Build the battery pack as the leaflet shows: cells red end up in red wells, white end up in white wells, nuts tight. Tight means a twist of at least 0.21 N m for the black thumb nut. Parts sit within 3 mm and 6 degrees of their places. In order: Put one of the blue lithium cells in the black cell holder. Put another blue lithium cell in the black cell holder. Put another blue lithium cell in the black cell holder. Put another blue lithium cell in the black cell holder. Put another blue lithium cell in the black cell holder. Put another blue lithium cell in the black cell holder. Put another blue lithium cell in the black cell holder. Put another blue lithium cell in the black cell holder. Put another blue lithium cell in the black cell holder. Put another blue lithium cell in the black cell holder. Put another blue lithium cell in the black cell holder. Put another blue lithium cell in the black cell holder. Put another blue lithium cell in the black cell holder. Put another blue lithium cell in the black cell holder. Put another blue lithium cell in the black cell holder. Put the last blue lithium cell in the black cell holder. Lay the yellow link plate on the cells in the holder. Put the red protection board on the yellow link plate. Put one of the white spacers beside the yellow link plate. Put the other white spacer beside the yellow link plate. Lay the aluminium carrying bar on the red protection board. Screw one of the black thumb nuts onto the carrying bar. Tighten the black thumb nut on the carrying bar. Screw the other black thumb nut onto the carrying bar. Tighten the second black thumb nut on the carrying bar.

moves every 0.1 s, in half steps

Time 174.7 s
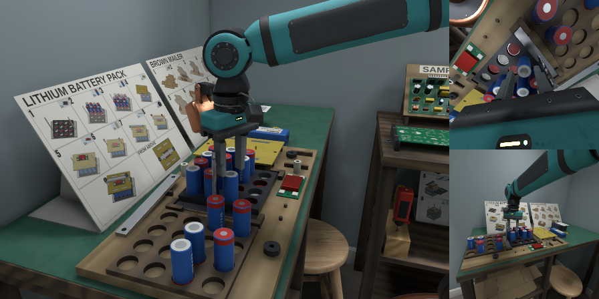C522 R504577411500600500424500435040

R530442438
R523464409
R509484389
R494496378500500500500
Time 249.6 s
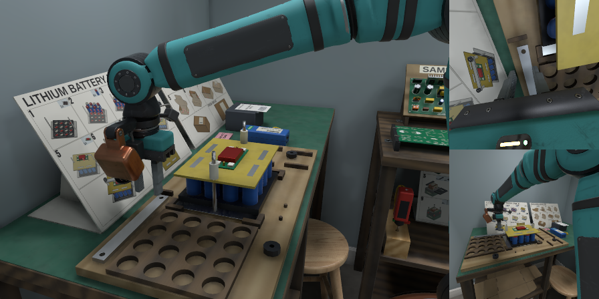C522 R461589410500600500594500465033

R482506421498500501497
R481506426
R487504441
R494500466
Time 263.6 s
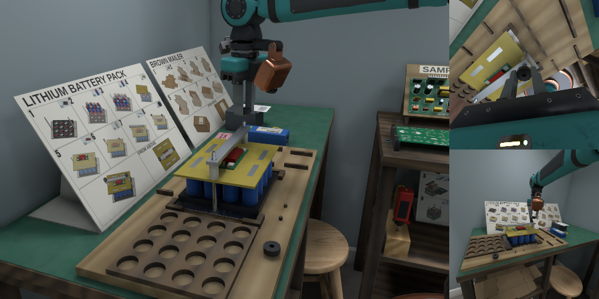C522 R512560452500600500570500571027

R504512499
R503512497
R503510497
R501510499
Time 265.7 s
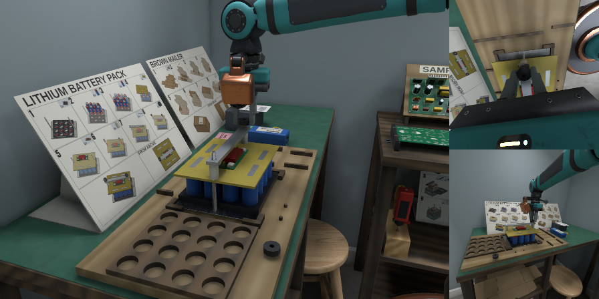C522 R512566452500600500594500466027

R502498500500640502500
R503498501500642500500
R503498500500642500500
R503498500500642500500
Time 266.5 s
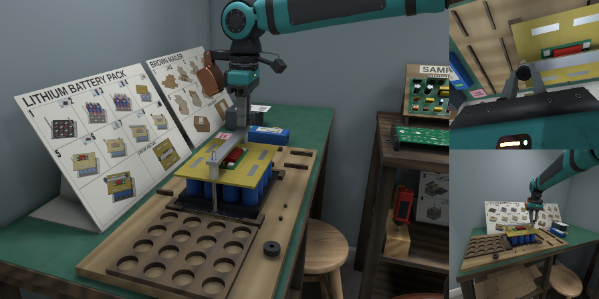C522 R512566452500600500458500409027

R504498499500642500500
R503498498500642500500
R503498497500642500500
R502498497500640500500
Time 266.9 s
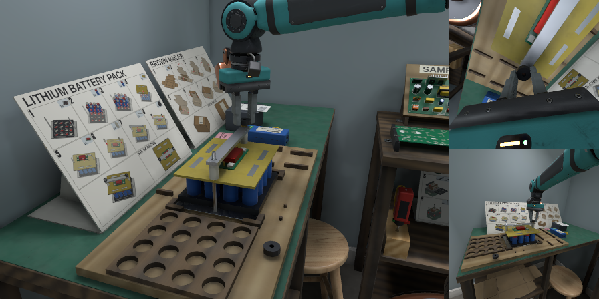C522 R512566453500600500408500460027

R503498497500640500500
R503498496500640500500
R502498496500642500500
R501498496500642500500
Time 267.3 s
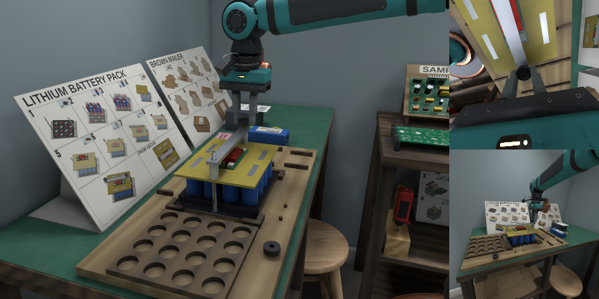C522 R512566453500600500409500541027

R501498497500642500500
R500498497500640500500
R500498497500640500500
R499498497499642502500
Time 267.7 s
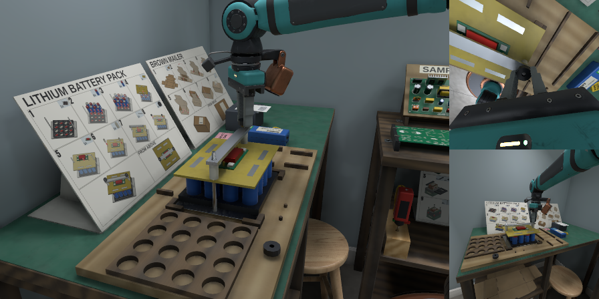C522 R513566452500600500478500598027

R499498497499634502500
R500498498500596502500
hold
hold
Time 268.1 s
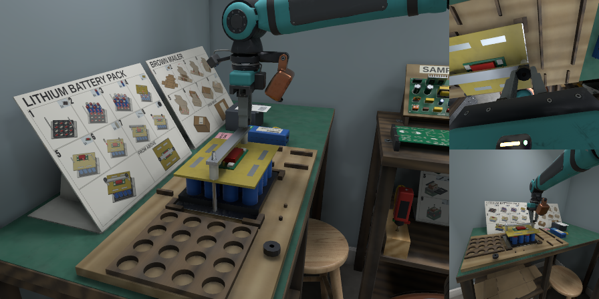C522 R513566452500600500529500596027

R499496498500504500500
hold
hold
hold
R502498499500500500500
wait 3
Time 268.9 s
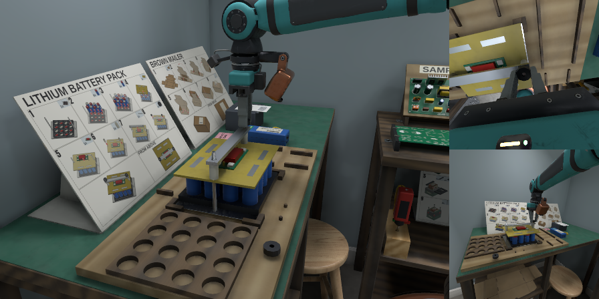C522 R513566452500600500531500595027

R502498499500500500510
R502498499500500500509
hold
hold
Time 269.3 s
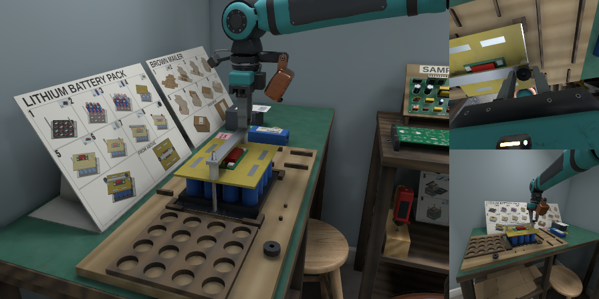C522 R513567452500600500531500595036

R501498497500482500500
R499496498501444502500
R499496498501404502500
R500496500500376500500
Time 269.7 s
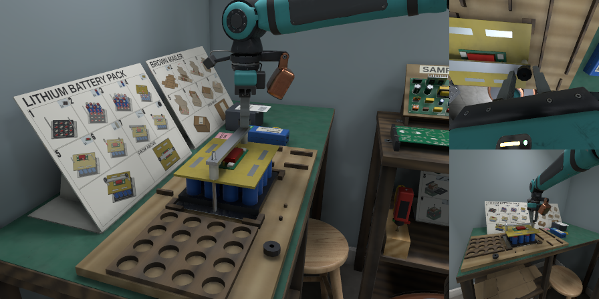C522 R512566452500600500496500600036

R500498500500364500500
R500498500500360500500
R503498499502358501500
R503496499502358501500
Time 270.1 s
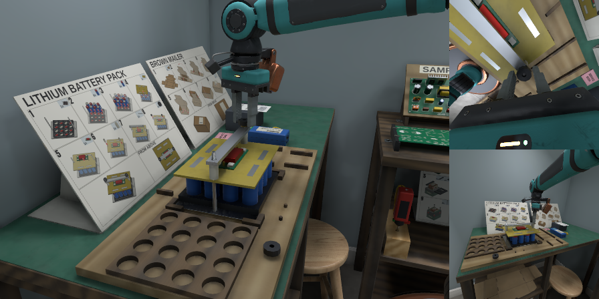C522 R512566452500600500424500565036

R501498499501358501500
R502498499500358500500
R502498499500358500500
R502496500500358500500
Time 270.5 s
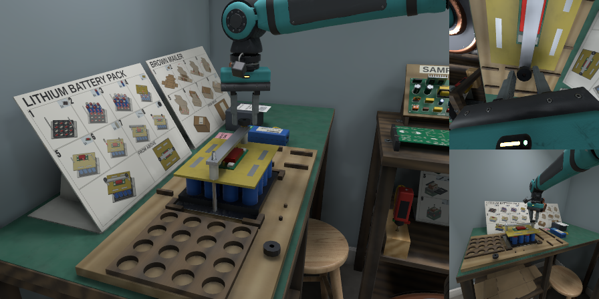C522 R512566452500600500401500488036

R502496498500358500500
R502498499500358500500
R501498498502358501500
R501498498502358501500
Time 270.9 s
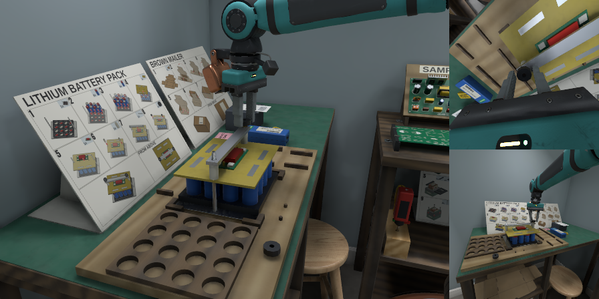C522 R512566452500600500443500418036

R502498499500358500500
R502498499500358500500
R502498499500358500500
R502496500500358500500
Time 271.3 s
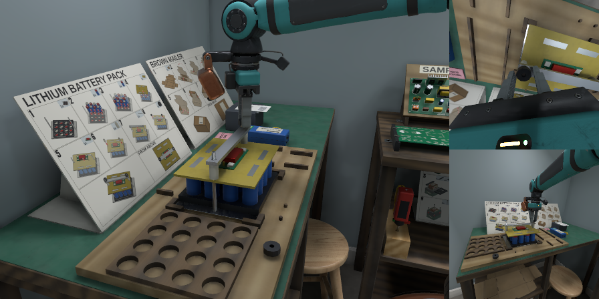C522 R512566452500600501522501403036

R502496500500358500500
R502498501500358500500
R501498498500358500500
R501498499500356500500
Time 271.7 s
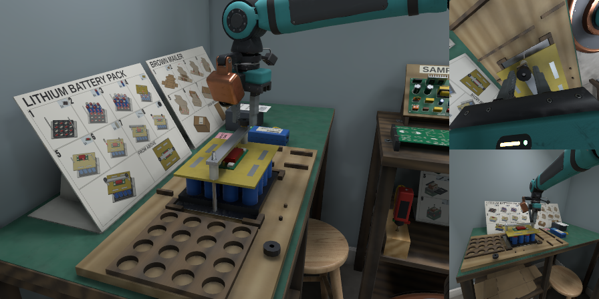C522 R512566452499600500587501451036

R502498499500356500500
R502498499499358498500
R502498500500368498500
R502498500500410498500
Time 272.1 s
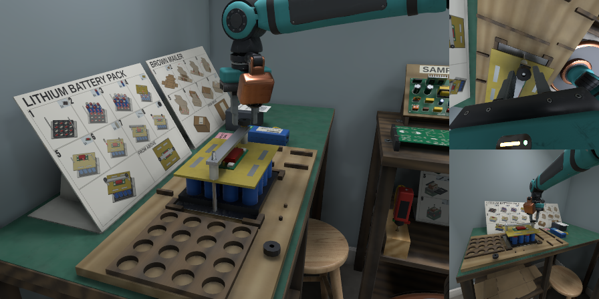C522 R512566452500600500598500521036

R500498498500452500500
hold
R501496498502496501481
hold
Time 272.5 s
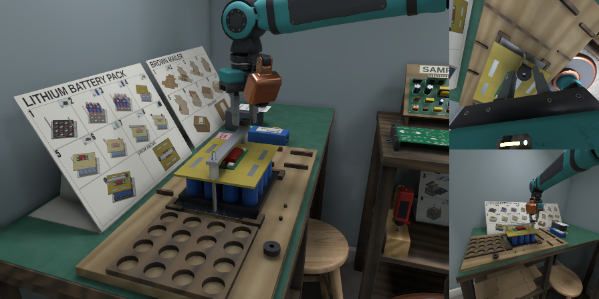C522 R512566452500600500591500541027

hold
R503498499500502500500
R503498499500512500500
R503498499500552500500
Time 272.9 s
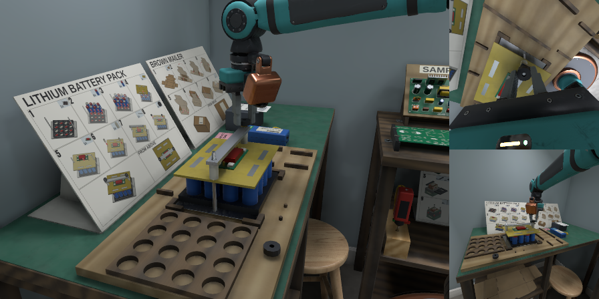C522 R512566452500600500592500540027

R503498499500596500500
R503498499500626500500
R502498498500638500500
R502498500500642502500
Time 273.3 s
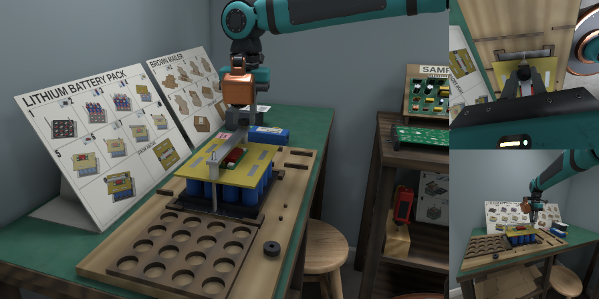C522 R512566452500600500595500468027

R502498500500644502500
R502498499500644500500
R503498500500642500500
R503498500500642500500
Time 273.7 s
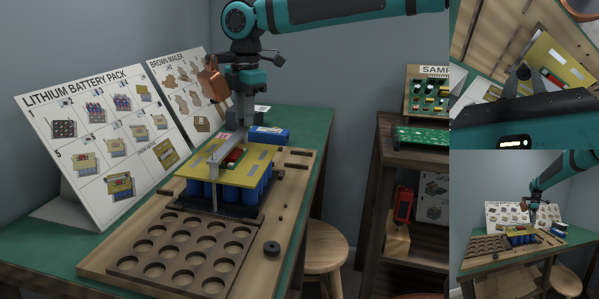C522 R512566452500600500540500408027

R503498499502642501500
R503498499502642501500
R502498498500642502500
R504498498500642502500
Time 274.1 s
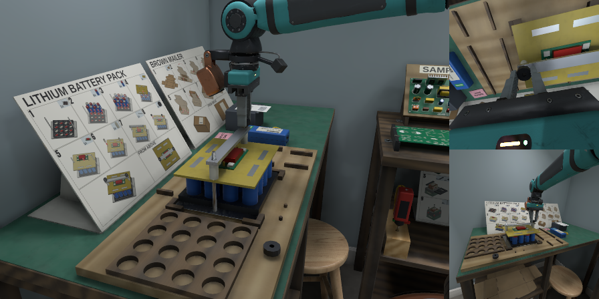C522 R512566452500600500459500409027

R504498499500642500500
R503498498500642500500
R503498497500644500500
R504498498500644500500
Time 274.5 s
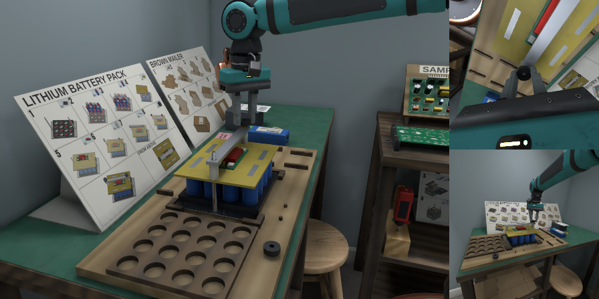C522 R512566452500600500405500470027

R503498499500642500500
R502498498500642500500
R502498498500642500500
R502498498500642500500
